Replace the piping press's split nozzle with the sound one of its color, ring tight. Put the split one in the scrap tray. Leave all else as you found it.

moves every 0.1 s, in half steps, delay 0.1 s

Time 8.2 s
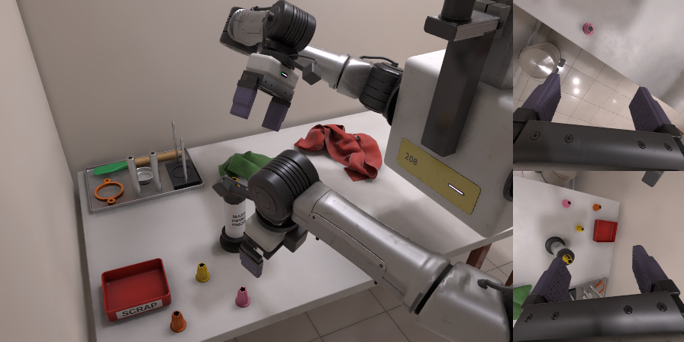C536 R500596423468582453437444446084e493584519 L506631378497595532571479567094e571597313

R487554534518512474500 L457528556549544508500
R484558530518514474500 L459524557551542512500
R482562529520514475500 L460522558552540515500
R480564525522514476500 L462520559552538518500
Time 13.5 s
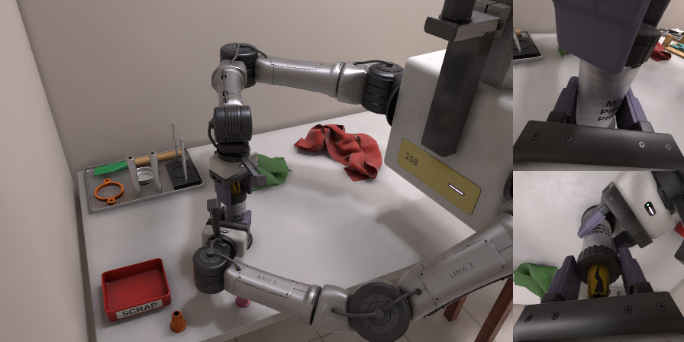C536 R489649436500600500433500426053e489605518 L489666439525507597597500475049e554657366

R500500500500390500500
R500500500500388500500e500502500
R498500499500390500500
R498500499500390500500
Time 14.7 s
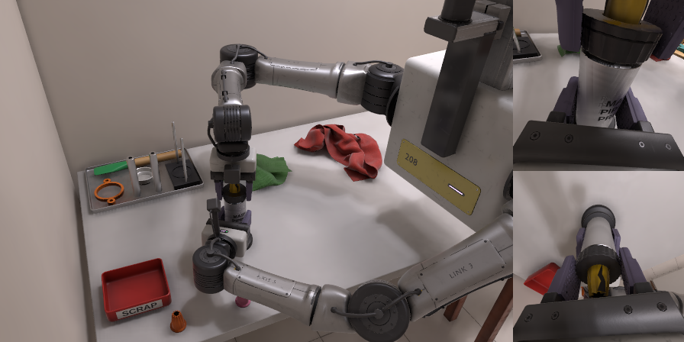C536 R489649436500600500600500506053e489606518 L489665439525507597597500475049e554657366

R498500499500388500500e500498500
R498500499500388500500
R500500500500388500500
R500500500500388500500
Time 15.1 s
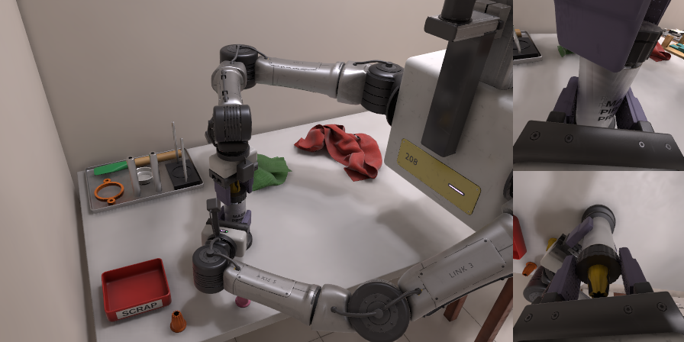C536 R489649436500600500566500575053e489606517 L489665439525507597597500475049e554656366

R500500500498388499500e501502503
R500500500498390499500
R498500499500390500500
R500502500499392502500e502498501
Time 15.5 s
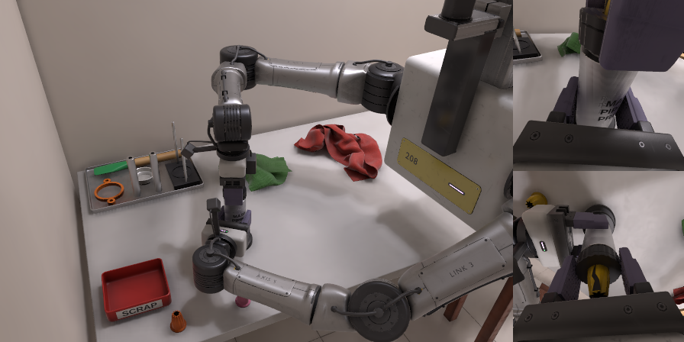C536 R489649436500600500493500600053e489606518 L489665439525507597597500475049e554656366

R500500500498410499500
R500500500498432499500
R498500499500462500500
hold
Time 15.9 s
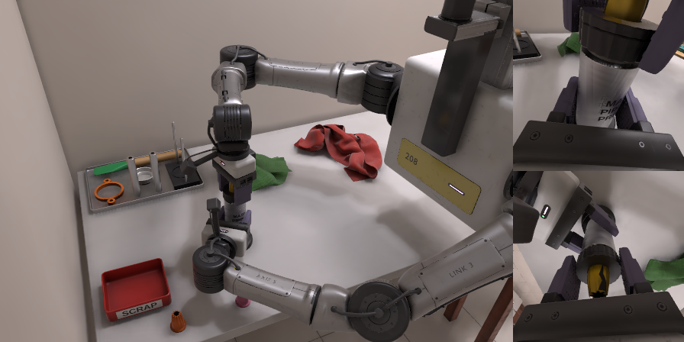C536 R489649436500600500439500579053e489606518 L489666439525507597597500475049e554656366

hold
hold
R500500500498500499510
R500500500498500499508
hold
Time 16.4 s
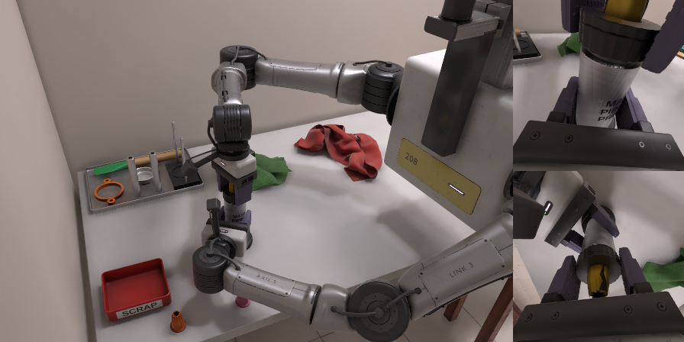C536 R489649436500600500437500577053e489606517 L489665439525507597597500475049e554656366

hold
hold
R500500500500500500500
R498500499500512500500
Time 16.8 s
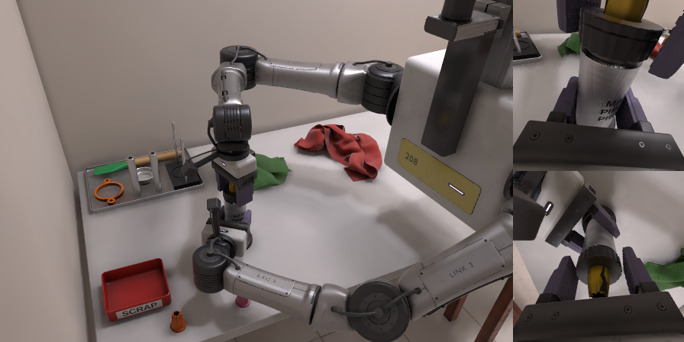C536 R489649436501600500437501577061e489607518 L489665439525507597597500475049e554656366

R498500499500534500500
R500500500500564500500
R500500500500590500500
R500500500500606500500e501494498
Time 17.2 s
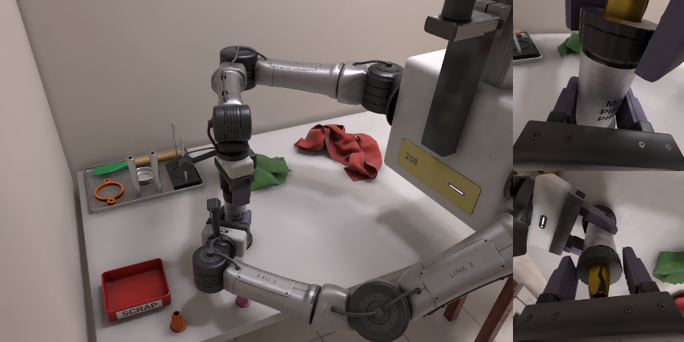C536 R489649436500600500464500593061e489607517 L489665439525507597597500475049e554656366

R500500500500610500500
R499500502500610500500
R500500500500612500500
R500500500501612498500e500496500
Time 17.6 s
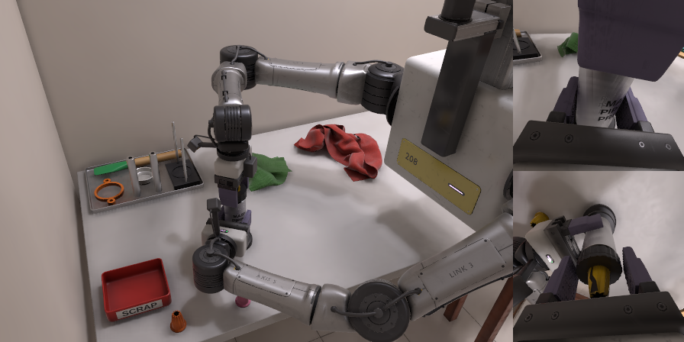C536 R489649436500600500541500591061e489606518 L489665439525507597597500475049e554656366

R500500500501612498500
R498500499500612500500
R498500499500612500500
R500500500500612500500e500494500 Le500502500
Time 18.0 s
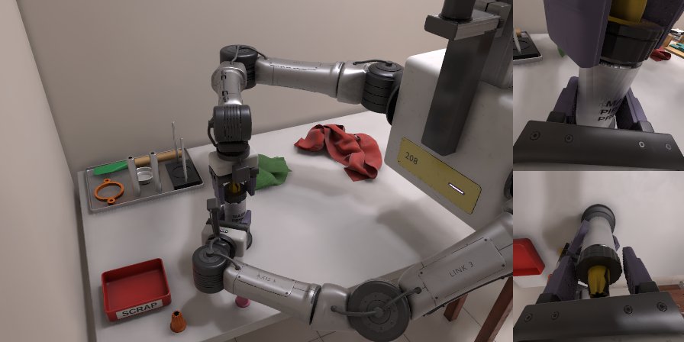C536 R489649436500600500594500534061e489606518 L489665439525507597597500475049e554656366

R500500500500612500500
R500500500500610500500
R500500500501610498500
R500500500501612498500e500496500
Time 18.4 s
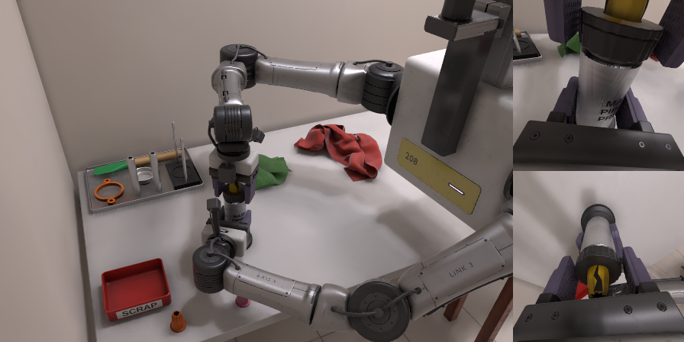C536 R489649436500600500590500457061e489606518 L489665439525507597597500475049e554656366

R498500499500612500500
R497498501500612500500
R500500500500612500500
R500500500500612500500e501494503
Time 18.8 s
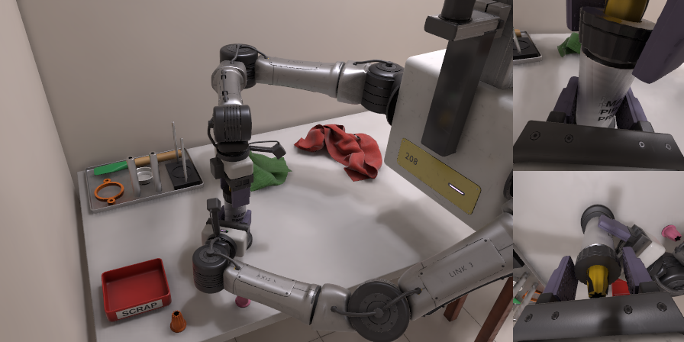C536 R488649436500600500532500405061e489605517 L489665439525507597597500475049e554656366

R500500500500610500500
R499500502500612500500
R500500500500612500500
R500500500500602500500e500498500
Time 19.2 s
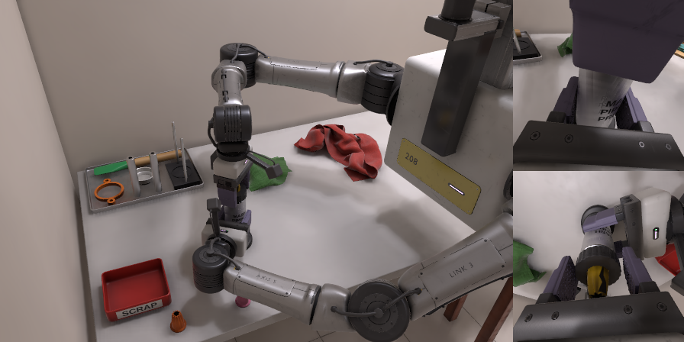C536 R489649436500600500454500411061e489605518 L489665439525507597597500475049e554656366

R500500500500586500500
R500500500500564500481
R500500500500542500500
R500498500500524500500
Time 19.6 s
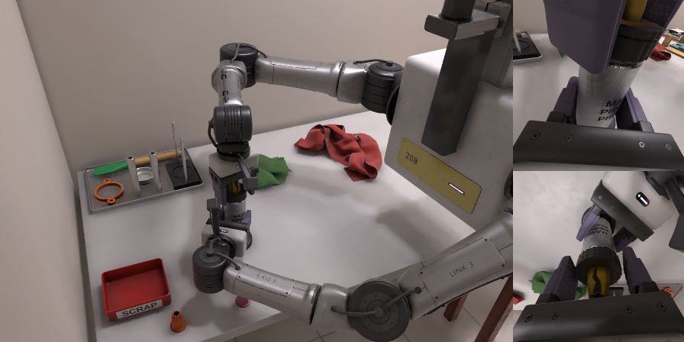C536 R489649436500600500414500449061e489605518 L489665439525507597597500475049e554656366

hold
hold
hold
R498500499
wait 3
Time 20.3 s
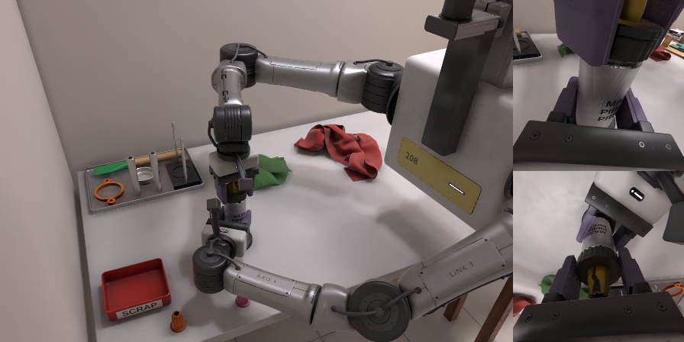C536 R489649436500600500410500455052e489605517 L489665439525507597597500475049e554656366

R500500500500476500500
R500500500500450500500e501494503
R500500500500420500500
R498500499500400500500
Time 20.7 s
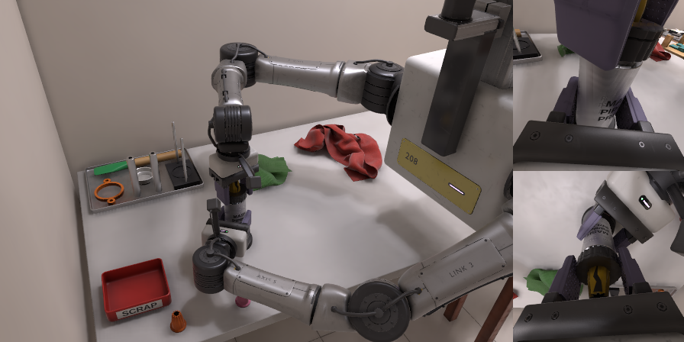C536 R489649436500600500423500436052e489605517 L489666439525507597597500475049e554656366

R498500499500388500500
R498500499500386500500e500500500
R500500500498384499500 Le497494498
R499500502498384499500
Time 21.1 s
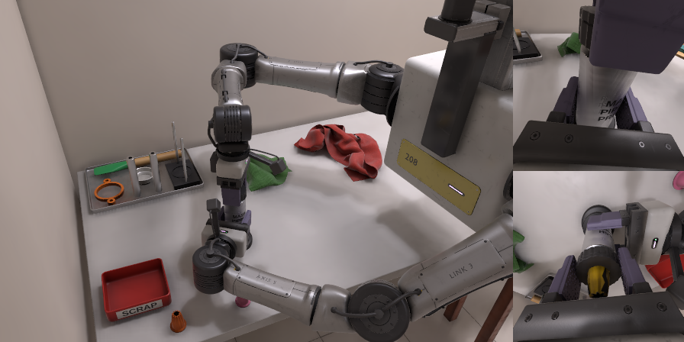C536 R489649436500600500492500400052e489605517 L489666439525506597597500475049e554657366

R498498499499384502500
R498502499499386502500
R500500500500386500500
R500500500498386499500e501500503
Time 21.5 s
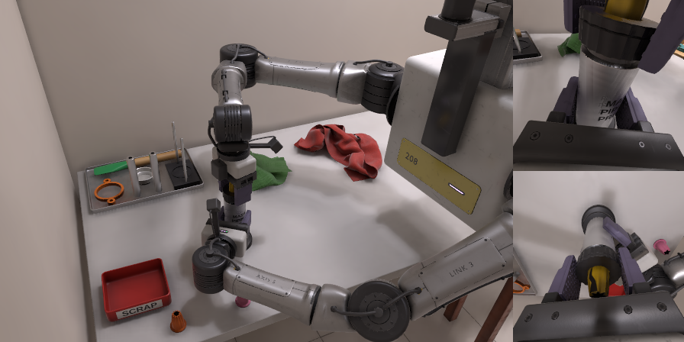C536 R489649436500600500568500426052e489605518 L489666439525507597597500475049e554656366

R498500499498384499500
R498500499500386500500
R501500498500386500500
R501500498498386499500e502498501
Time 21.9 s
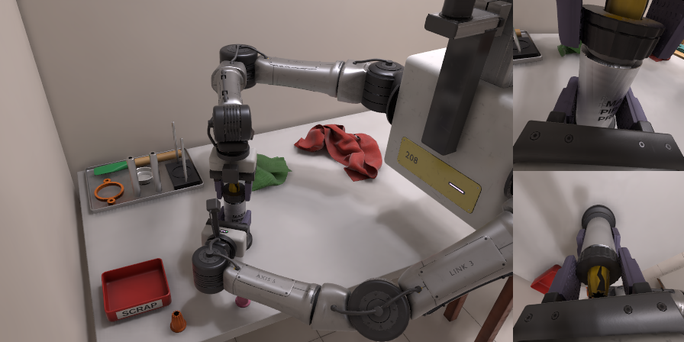C536 R488649436500600500600500499052e489606517 L489666439525506597597500475049e554655366

R500500500498384499500
R498498499498384499500
R500498500500384500500
R501500498500386500500
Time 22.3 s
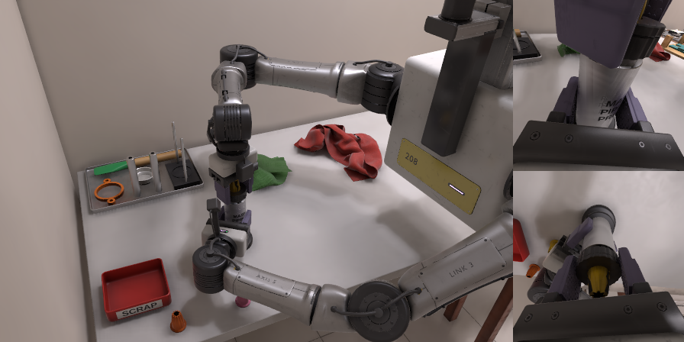C536 R488648436500600500569500573052e489606518 L489665439525506597597500475049e554656366

R501500498498386499500e501498503
R500500500498384499500
R500500500500384500500
R500500500500390500500
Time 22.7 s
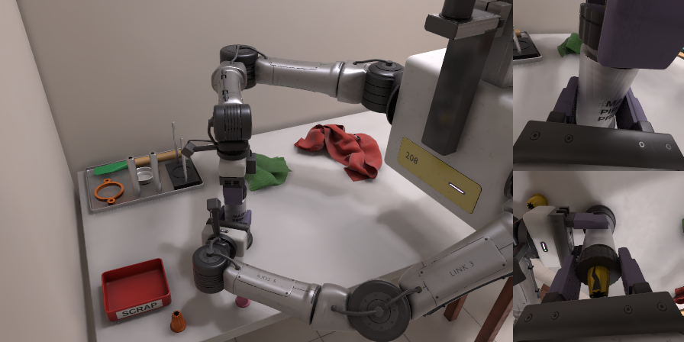C536 R488648436500600500493500600052e489606518 L489665439525507597597500475049e554655366

R500500500500408500500
R500500500500432500500e499498502
R500500500500462500500
hold
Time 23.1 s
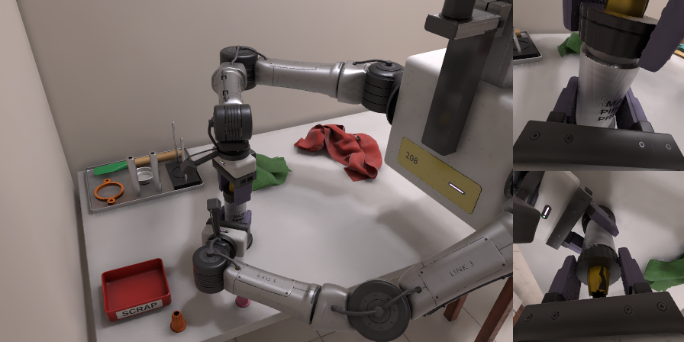C536 R489648436500600500439500579052e489607518 L489666439525507597597500475049e554656366

hold
hold
R500500500500500500510
hold
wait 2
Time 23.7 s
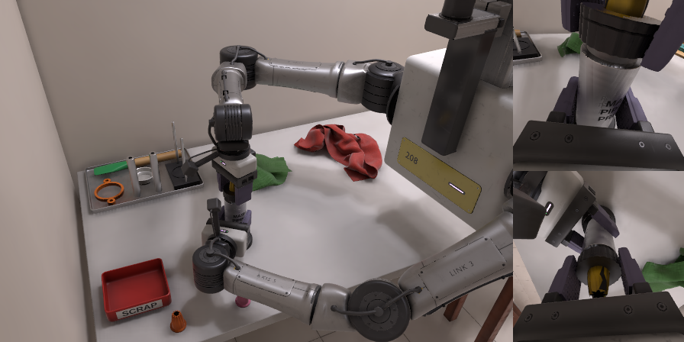C536 R489648436500600500437500578055e489606518 L489665439525507597597500475049e554655366

hold
hold
R498500499500512500500
R498500499500534500500
R500500500500564500500
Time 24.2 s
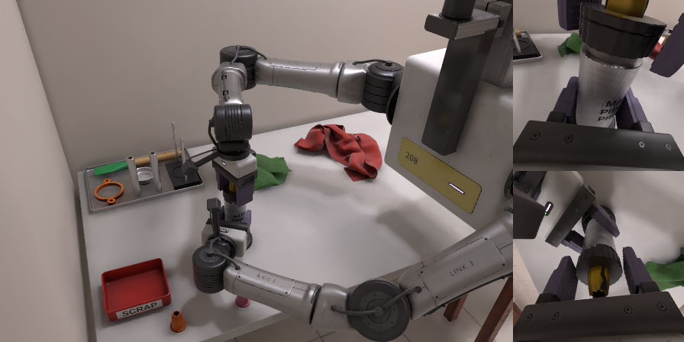C536 R489648436500600500439500579062e489607517 L489665439525507597597500475049e554655366

R500500500500590500500e502496501 Le500502500
R500500500498604499500
R497498501498610499500
R499500502501612498500
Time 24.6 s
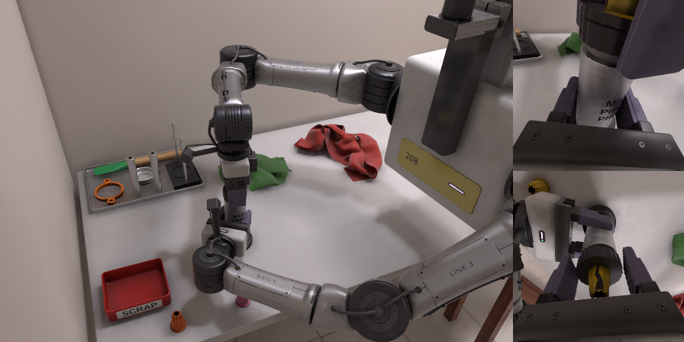C536 R489649436500600500492500600062e489606518 L489666439525507597597500475049e554656366

R500500500501612498500e501492498
R501500498500612500500
R500498500500612500500
R500500500500612500500
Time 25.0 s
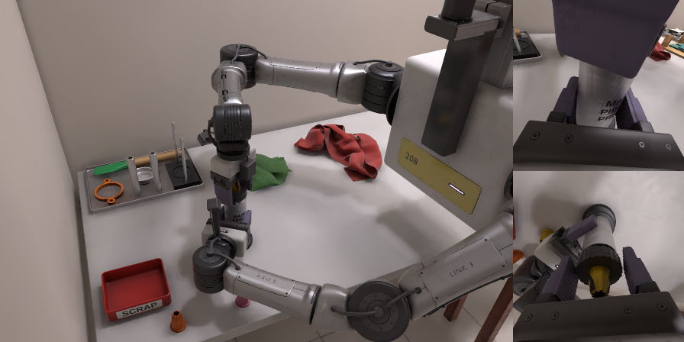C536 R489649436500600500566500575062e489606518 L489666439525507597597500475049e554656366

R498500499500610500500
R498500499501610498500e500494500
R500500500501612498500
R500500500500612500500
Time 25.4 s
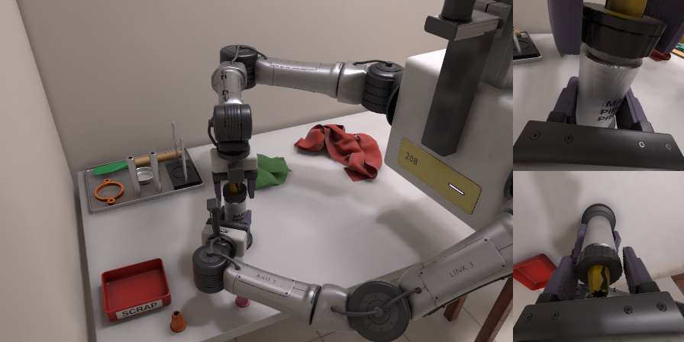C536 R489649436500600500600500505062e489606518 L489665439525507597597500475049e554656366

R500500500500612500500
R500500500500612500500e501494503
R499498502500610500500
R499498502500612500500
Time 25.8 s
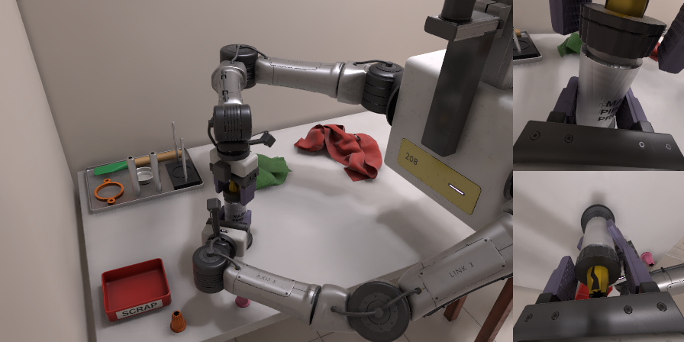C536 R489649436500600500573500432062e489605518 L489665439525507597597500475049e554656366

R500500500500612500500
R500502500500612500500
R498500499500610500500e500494500
R498500499500612500500
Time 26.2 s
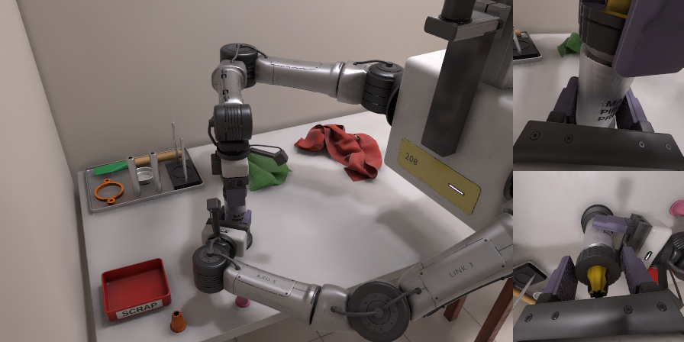C536 R489649436500600500502500400062e489605518 L489665439525507597597500475049e554656366

R500498500500612500500
R500500500498602499500
R500500500498586499500e501498503
R500500500500564500480
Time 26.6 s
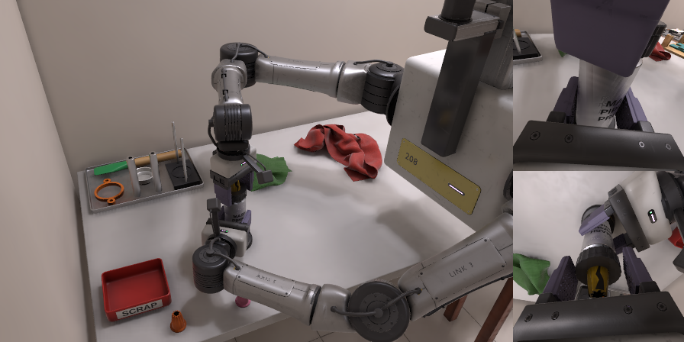C536 R489648436500600500431500427062e489605518 L489665439525507597597500475049e554656366

R500500500500542500500
R500500500500522500500
R500500500500510500500
hold
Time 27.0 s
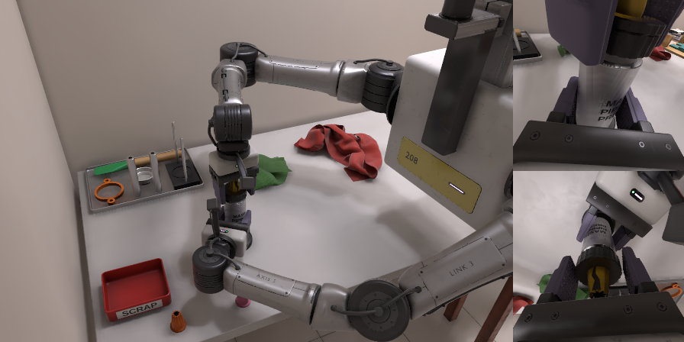C536 R489649436500600499411500455055e489604518 L489666439525507597597500475049e554656366

hold
hold
hold
R500500500500476500500
R498500499500448500500
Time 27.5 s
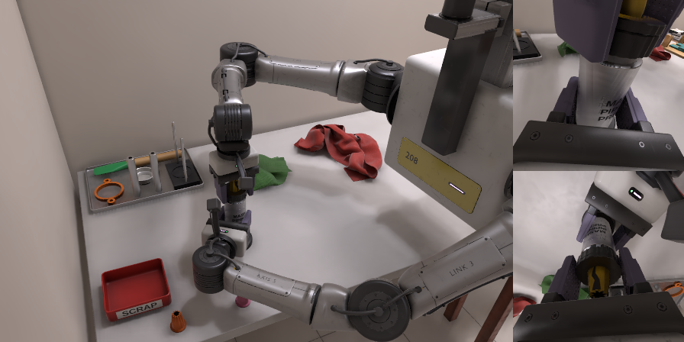C536 R489648436500600500410500456053e489604518 L489666439525507597597500475049e554656366

R498500499500420500500e500498500
R498500499500400500500
R499498502500388500500
R499498502499386502500
